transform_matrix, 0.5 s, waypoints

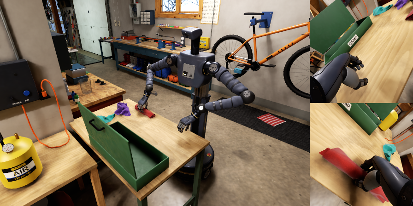R 401 -291 22, -1 0 -100, 99 13 0, 28, tips 17 26 124, 21 70 126, 4 69 125, -13 67 122, -28 66 109. L 422 213 67, 11 -10 -99, -88 46 -14, 36, tips 14 -21 125, 21 -72 125, 4 -72 125, -13 -73 121, -27 -75 109. Base. Camera 1371 953 926, -59 -66 -46, -74 68 -2
right matrix: -0.131 0.991 -0.005 0.401 0.991 0.131 0.003 -0.291 0.004 -0.005 -1.000 0.022; gripper: 0.028; thumb: 0.017 0.026 0.124; index: 0.021 0.070 0.126; middle: 0.004 0.069 0.125; ring: -0.013 0.067 0.122; little: -0.028 0.066 0.109
left matrix: -0.470 -0.876 0.107 0.422 -0.882 0.461 -0.099 0.213 0.038 -0.141 -0.989 0.067; gripper: 0.036; thumb: 0.014 -0.021 0.125; index: 0.021 -0.072 0.125; middle: 0.004 -0.072 0.125; ring: -0.013 -0.073 0.121; little: -0.027 -0.075 0.109
base: 0.000 0.000 0.000

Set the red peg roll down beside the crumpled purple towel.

right matrix: -0.131 0.991 -0.005 0.398 0.991 0.131 0.002 -0.291 0.003 -0.005 -1.000 0.018; gripper: 0.013; thumb: 0.017 0.046 0.118; index: 0.021 0.058 0.123; middle: 0.004 0.066 0.124; ring: -0.012 0.063 0.121; little: -0.028 0.065 0.109
left matrix: -0.470 -0.876 0.107 0.423 -0.882 0.461 -0.099 0.213 0.038 -0.141 -0.989 0.067; thumb: 0.015 -0.022 0.125; index: 0.021 -0.073 0.125; middle: 0.004 -0.073 0.125; ring: -0.013 -0.072 0.121; little: -0.027 -0.076 0.109
